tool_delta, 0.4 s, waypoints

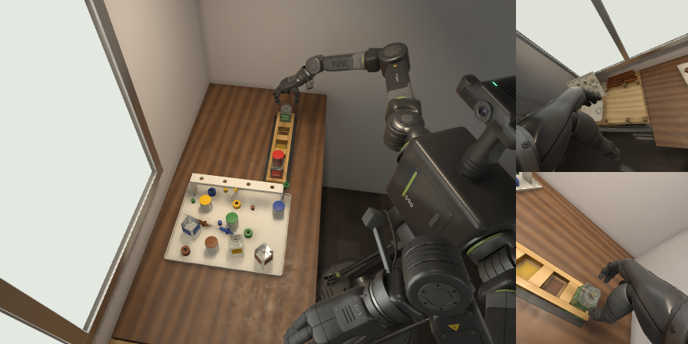R 128 1019 1185, 0 100 1, -99 0 15, 59, tips 15 10 124, 24 84 125, 6 84 125, -10 40 65, -22 39 59. L 106 593 140, 0 100 0, 96 0 28, 96, tips 15 12 123, 21 -106 124, 4 -106 125, -13 -107 122, -28 -104 102. Base. Camera 1154, 0 79 61, 100 0 0

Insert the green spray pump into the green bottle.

R500501490500500500501t500499500i500500500m500500500r500500500l500500500 L500499500500500500500 B500500500
